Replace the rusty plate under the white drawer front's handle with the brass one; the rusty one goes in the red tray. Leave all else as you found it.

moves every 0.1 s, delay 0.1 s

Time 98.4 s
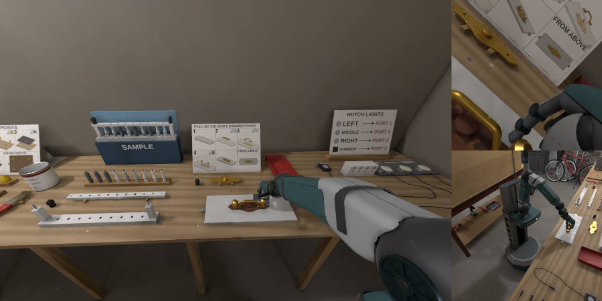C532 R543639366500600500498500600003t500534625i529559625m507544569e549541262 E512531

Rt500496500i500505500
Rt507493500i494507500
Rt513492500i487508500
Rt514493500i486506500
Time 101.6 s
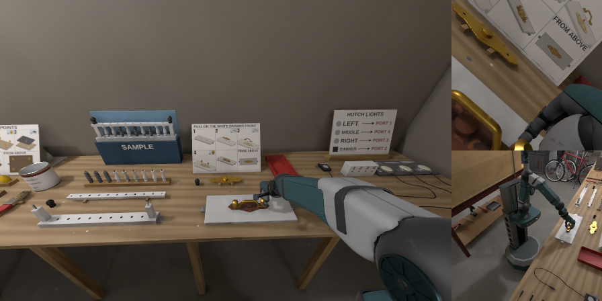C532 R543639366500600500498500600011t512529624i516564625m507544569e549541262 E512531

hold
hold
Rt501513497
hold
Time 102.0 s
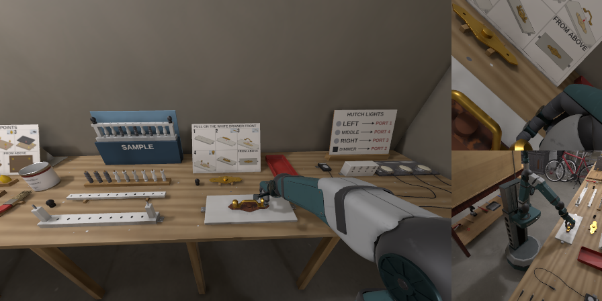C532 R543639366500600500498500600010t510529624i518564625m507544569e549541262 E512531

Rt504511498i501491497
Rt503503500i501499499
Rt501496500i501505500
Ri500505500
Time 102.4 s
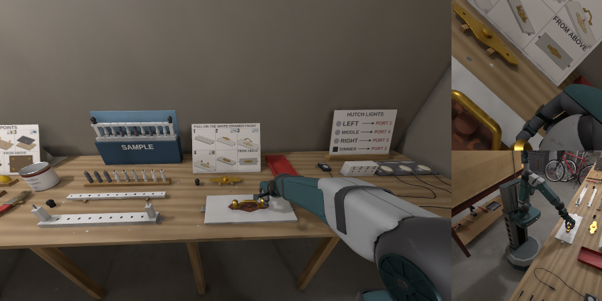C532 R543639366500600500498500600012t510528625i519565625m507544569e549541262 E512531

Rt501497500i499504500
Rt503498500i498502500
Rt504499500i497501500
Rt499500500i501500500
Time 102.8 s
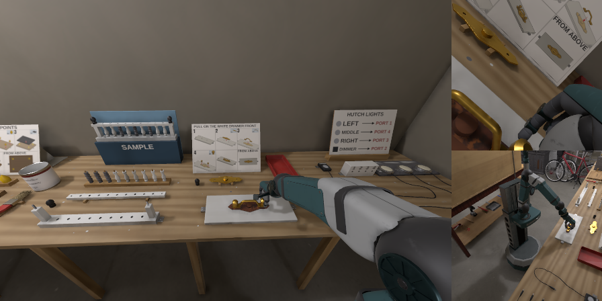C532 R543639366500600500498500600017t513525625i517569625m507544569e549541262 E512531

Rt501500500i499500500m500500502
Rt502499500i498500500m500499505
hold
Rt502506500i499497500
Rt501506500i500496500
